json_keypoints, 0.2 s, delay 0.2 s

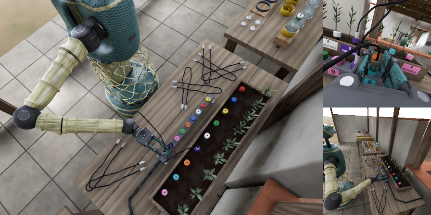R 770 -460 89, 100 2 1, 2 -100 0, 26. Camera 931 -606 1100, -28 30 -91, 81 59 -5
{"arm": {"points": [649.7, -462.7, 87.5, 769.1, -436.9, 89.3, 770.2, -483.0, 89.2]}}

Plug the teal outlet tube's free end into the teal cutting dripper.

{"arm": {"points": [620.0, -463.3, 88.2, 739.5, -437.5, 90.0, 740.5, -483.6, 89.9]}}
